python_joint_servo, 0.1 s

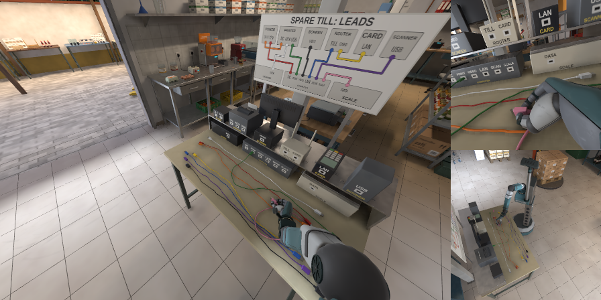R joints -73 58 99 -40 66, 219 666 11, -36 72 -59, 89 45 1, 0, tips 16 36 121, 17 59 122, 6 43 71. Torso joints 657. Base. Head 89 42. Camera -58 257 765, 2 74 -67, 100 -2 0
arm.servo_j([-1.282, 1.021, 1.731, -0.693, 1.150])
arm.gripper.move(0.000)
arm.move_thumb(0.016, 0.036, 0.121)
arm.move_index(0.017, 0.059, 0.122)
arm.move_middle(0.006, 0.043, 0.071)
torso.move(0.657)
base.move(0.000, 0.000, 0.000)
head.move(1.548, 0.734)

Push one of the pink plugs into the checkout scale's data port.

arm.servo_j([-1.282, 1.017, 1.733, -0.691, 1.150])
arm.gripper.move(0.013)
arm.move_thumb(0.015, 0.023, 0.125)
arm.move_index(0.015, 0.070, 0.126)
arm.move_middle(0.006, 0.043, 0.074)
